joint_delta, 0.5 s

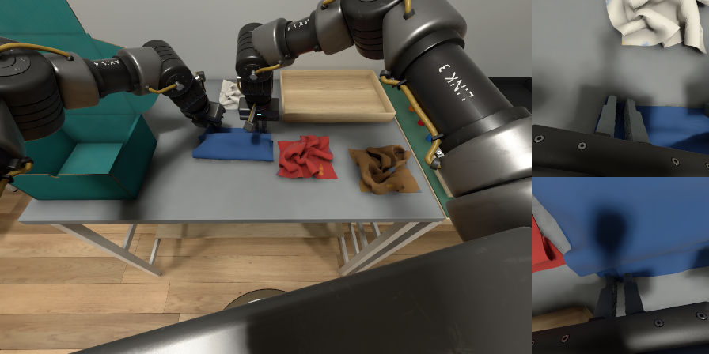R joints 105 5 -128 77 -57 9 0, 649 -131 16, 24 -7 -97, 29 96 0, 12. L joints 96 2 -116 64 -47 1 -53, 704 9 17, 39 -23 -89, -50 -86 0, 13. Torso joints 628. Base. Head -14 55. Camera 119 -17 513, 56 -14 -82, -24 -97 0

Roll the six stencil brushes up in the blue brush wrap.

R497496500494500501500497 L498500502502503498502490
